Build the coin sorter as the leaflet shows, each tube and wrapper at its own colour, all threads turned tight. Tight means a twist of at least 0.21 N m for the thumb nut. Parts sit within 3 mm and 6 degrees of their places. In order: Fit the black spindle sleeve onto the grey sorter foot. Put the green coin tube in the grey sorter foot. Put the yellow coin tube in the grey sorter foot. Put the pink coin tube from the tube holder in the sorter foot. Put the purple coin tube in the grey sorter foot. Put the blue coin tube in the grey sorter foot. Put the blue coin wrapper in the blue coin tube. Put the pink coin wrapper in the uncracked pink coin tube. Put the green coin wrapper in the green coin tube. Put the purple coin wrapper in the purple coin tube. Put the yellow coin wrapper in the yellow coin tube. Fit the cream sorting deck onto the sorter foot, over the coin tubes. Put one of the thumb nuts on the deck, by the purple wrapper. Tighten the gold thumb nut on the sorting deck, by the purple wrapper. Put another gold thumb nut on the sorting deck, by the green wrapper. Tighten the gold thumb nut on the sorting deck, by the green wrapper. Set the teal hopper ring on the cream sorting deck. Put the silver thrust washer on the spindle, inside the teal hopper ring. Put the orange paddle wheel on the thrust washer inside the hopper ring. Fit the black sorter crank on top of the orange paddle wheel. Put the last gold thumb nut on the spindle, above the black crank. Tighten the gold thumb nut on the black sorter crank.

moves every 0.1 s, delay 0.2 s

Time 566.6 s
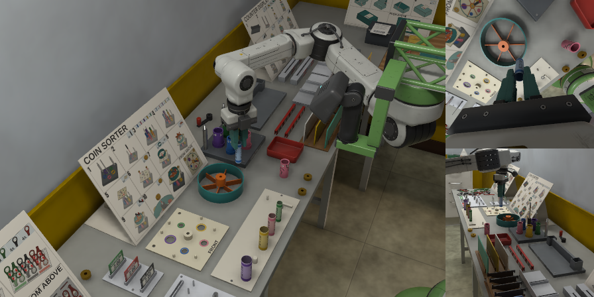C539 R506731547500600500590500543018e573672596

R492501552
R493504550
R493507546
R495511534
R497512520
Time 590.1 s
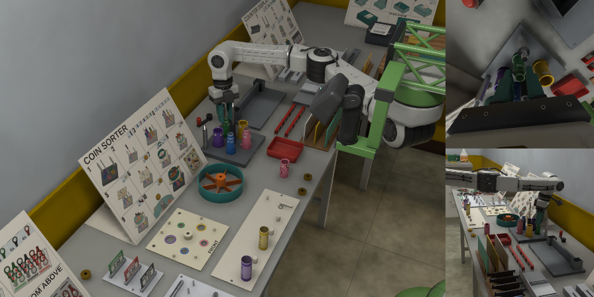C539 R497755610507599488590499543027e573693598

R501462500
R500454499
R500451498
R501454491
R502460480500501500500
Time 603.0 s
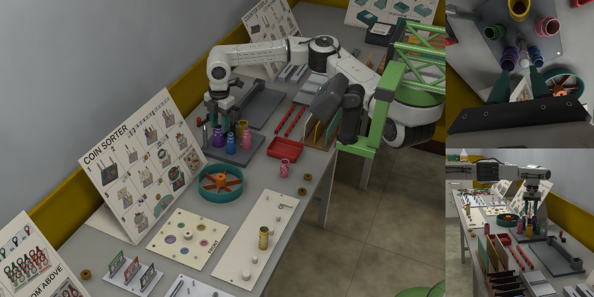C539 R492749588500600500580500440039e574683598

R516500448499485499500
R516500447499485500500
R515501447499485500500
R515501447500484500500
R515501448500484500500
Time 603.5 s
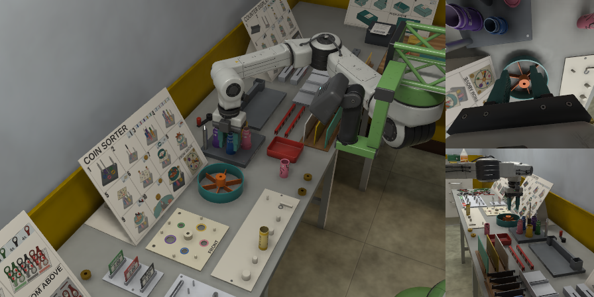C539 R501748560500600501594500465039e574681598

R516500448499485500500
R516501448499485499500
R515501448500485499500
R515501448500484500500
R516500448500484500500
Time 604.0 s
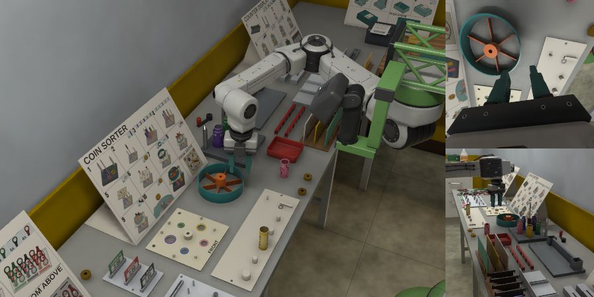C539 R509749532500600500600500493039e564680592

R516500448500485500500
R515501447499485500500e470506470
R515501448499485500500
R515501450500486500500
R514500454500487500500
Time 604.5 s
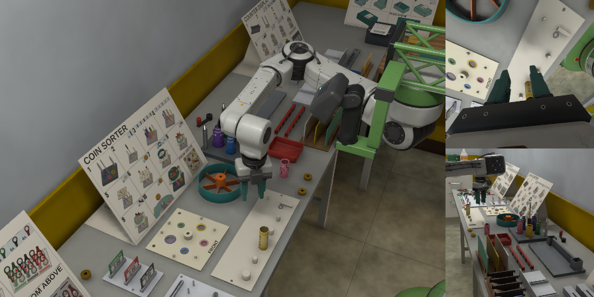C539 R517749503499600500598500522039e549680579

R510500465500489500500
R507500477499493500500
R504500489499497500500
hold
hold
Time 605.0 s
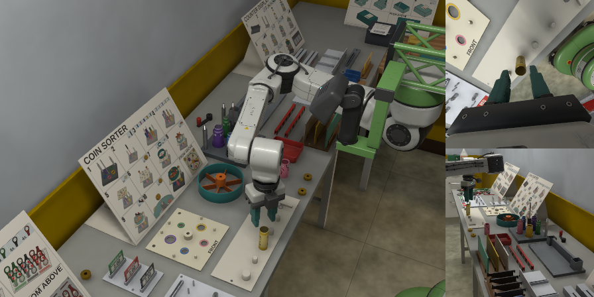C539 R523750482499600500591500542039e537681563

hold
R500504500
R500509500
R501515500
R501519500
R501517499500499499500
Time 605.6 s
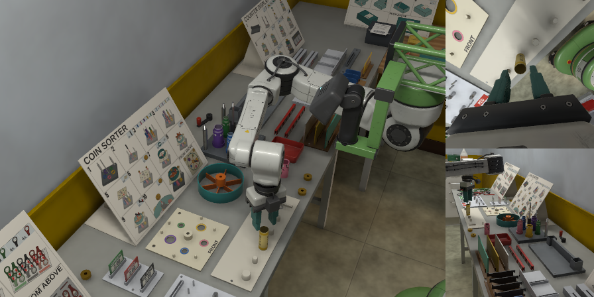C539 R523752481499600500590501543039e537682562

R500512500
R500506500500500500500
hold
hold
R500499500500500500482
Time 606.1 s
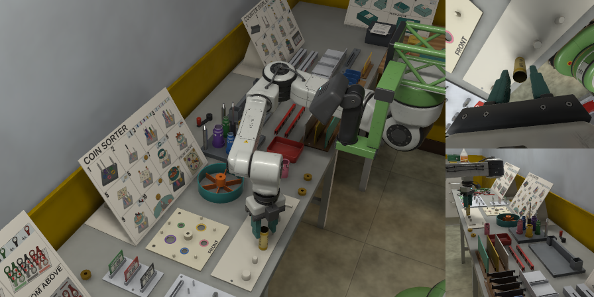C539 R524759481500600500590500543039e536687562

hold
hold
hold
hold
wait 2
R501500500500500500494
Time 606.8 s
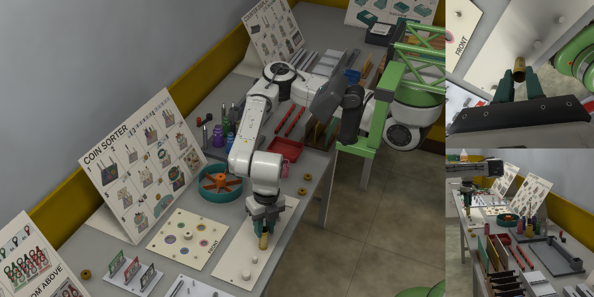C539 R524759481500600500590500543025e536686562

hold
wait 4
R500501501
hold
hold
R500491500
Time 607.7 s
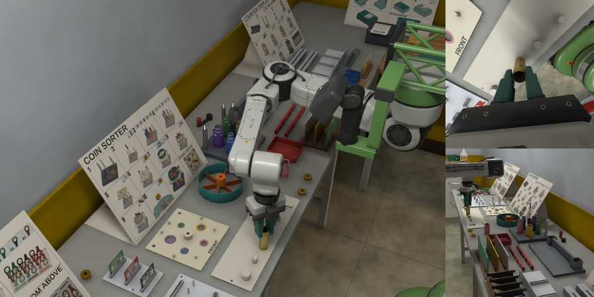C539 R524759481500600500590500543024e536686562

R500480500
R500467503500499500500
R500459508500497500500
R499459520500494500500
R497467532500491500500
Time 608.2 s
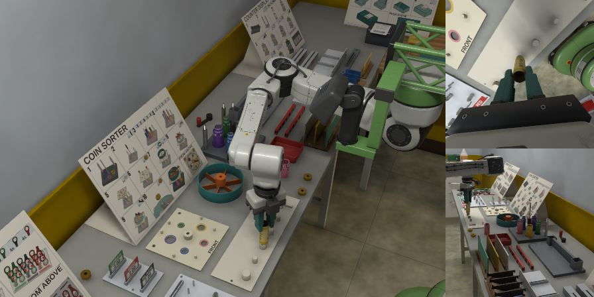C539 R524751482500600500590500544024e537682563

R496476541500488500500
R496483546500486500500e530499536
R496489551500485499500e532504535
R495493553500485499500e534506534
R495496554501484500500e536507533
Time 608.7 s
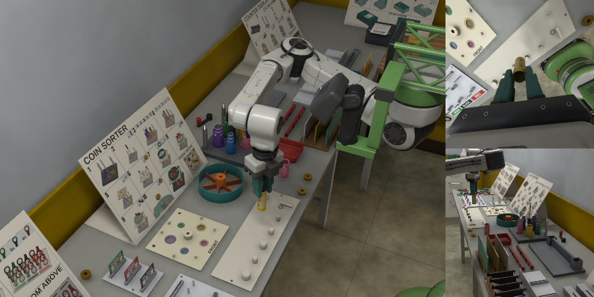C539 R522735499500600499580501559024e549674578

R495498555501484501500
R495498554500484500500
R495498554500483500500
R495498555501483500500
R494498555501484500500
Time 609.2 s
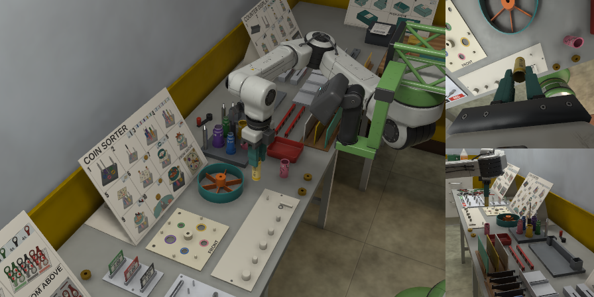C539 R520733529500600499560501580024e569678595

R495498554500484500500
R495498554500484500500
R495498554501483500500
R495499554501483500500
R495499554500484500500
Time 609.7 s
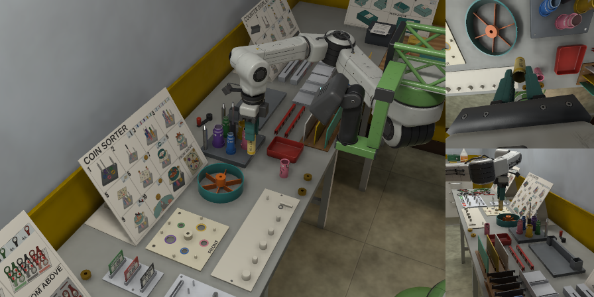C539 R517732558501600499533501594024e585681603

R495499554500484500500
R495500553501484501500
R495501551501485501500
R495504548500485500500
R496508545500486500500
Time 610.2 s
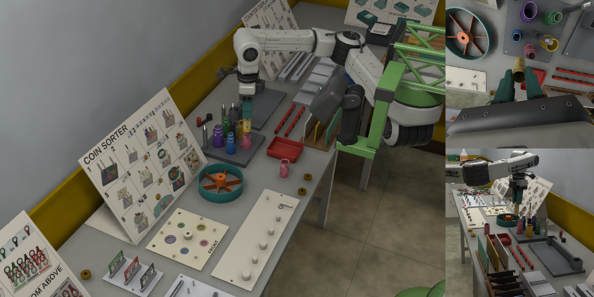C539 R514731587501600500503500600024e594682606

R497511533501490500500
R498512519501494500500
R499507508
hold
R500500500
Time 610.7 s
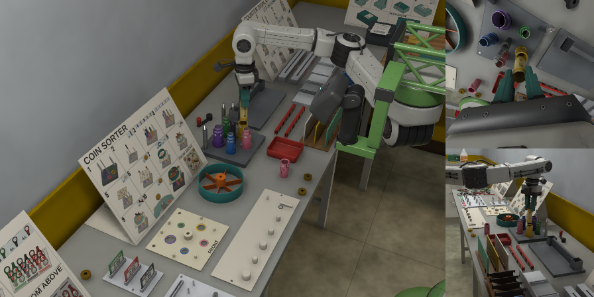C539 R512735607501600500483501599024e594685606

hold
hold
hold
R500499499
R499499499
hold
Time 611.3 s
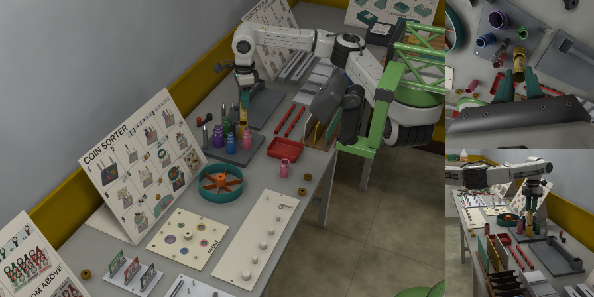C539 R512737608501600500482500598024e594685606

R500499500
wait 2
R500505500
R500511500499500501500
R500516500
R501518500499500500500
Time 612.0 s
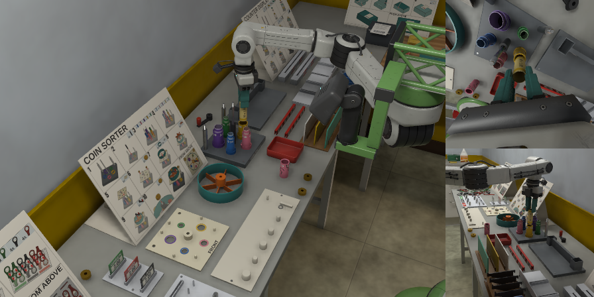C539 R512737608501600500482500598024e594686606

R500524500
R500529500
R500527500
R500520500
R500511500
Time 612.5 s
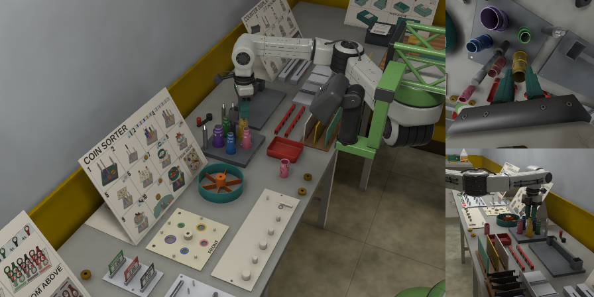C539 R512749608500600498482502598024e594692607

hold
hold
R501499499500500500512
hold
R500500500
hold
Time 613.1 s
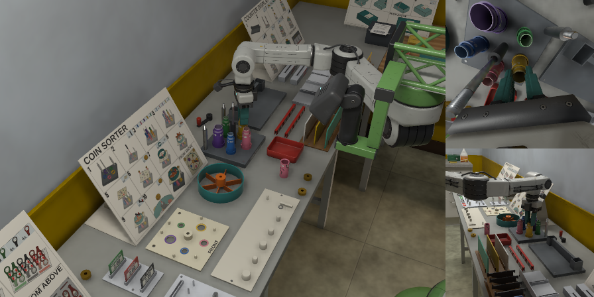C539 R512755608500600499482502598024e594695607

hold
hold
hold
hold
R500498500
R500491499
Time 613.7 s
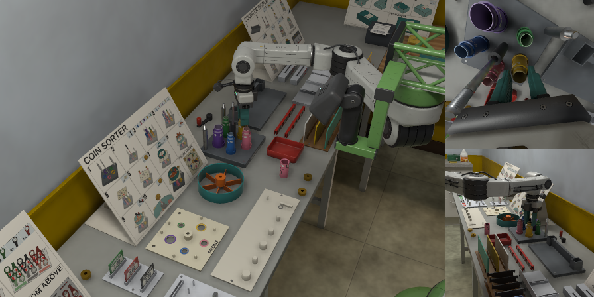C539 R512755608500600499482501598036e594695607

R501484497e501496502
R507479486
R514479474
R518485463
R520495457500500500500
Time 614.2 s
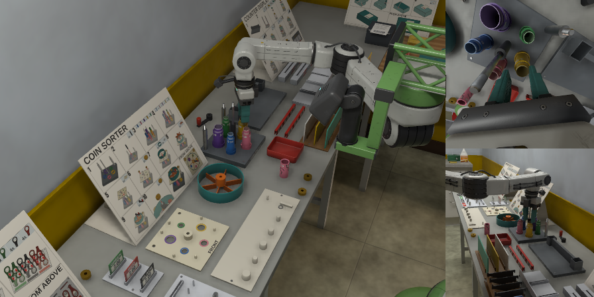C539 R513749605500600499482502598036e595693607

R522501455
R523504455
R522507454500500500500
R522508454
R521507456500500499500
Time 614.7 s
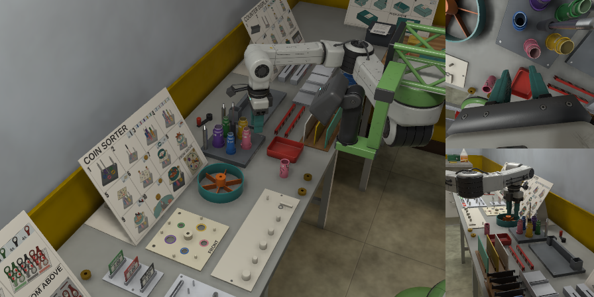C539 R524746583499600499482501598036e603692608

R520506459500500499503
R515505468
R510504479
R505502489e498505500
hold
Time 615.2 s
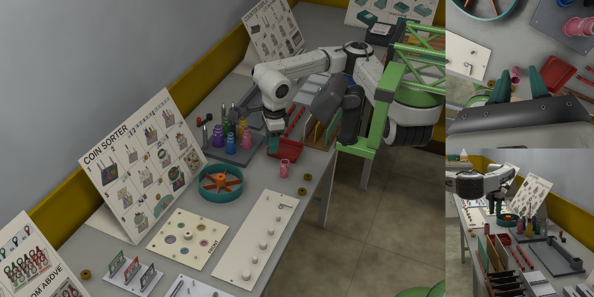C539 R534749561500600501482499598036e602693608

hold
hold
hold
hold
B502502500
B506510500
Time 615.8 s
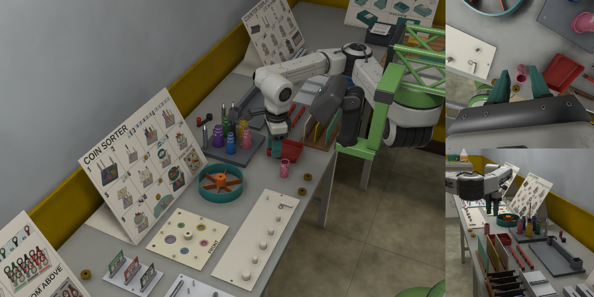C539 R535750559500600500482500598039e601694608

B512521500
B518531500
B523539500
B526546500
B529551500
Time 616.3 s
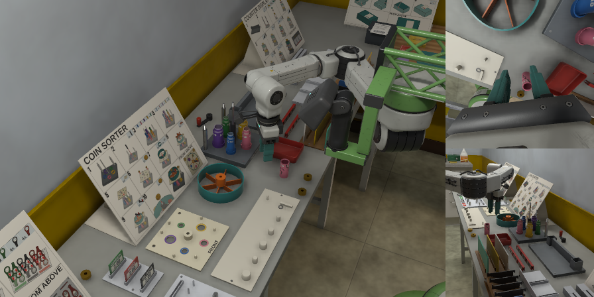C539 R527750553500600500482500598039e593694602

B530553500
B530552500
B529550500
B526545500
B521537500
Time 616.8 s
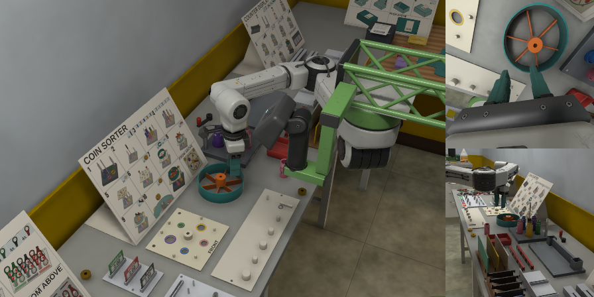C539 R503750537500600500482500598039e566694585

B516528500
B510518500
hold
hold
hold
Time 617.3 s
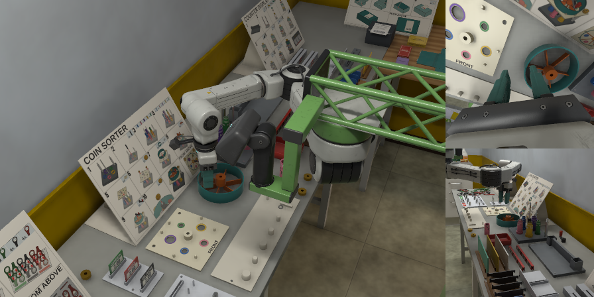C539 R483750523500600500482500598039e549694573

hold
hold
R500500499 B500500500
R497500491
R493501481
